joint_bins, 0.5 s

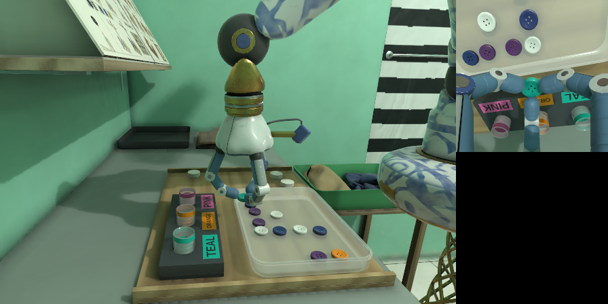R joints -43 47 -37 90 29 57 -57, 538 150 878, -5 -5 -100, 59 81 -6, 19, tips 0 -18 132, 15 9 132, -15 9 132. Torso joints 524. Base. Camera 570 592 1092, 0 -96 -28, -100 0 2

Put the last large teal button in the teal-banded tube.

145 176 133 26 137 168 157 8 128 128 128 128 128 128 128 128 128 128 128 128 128
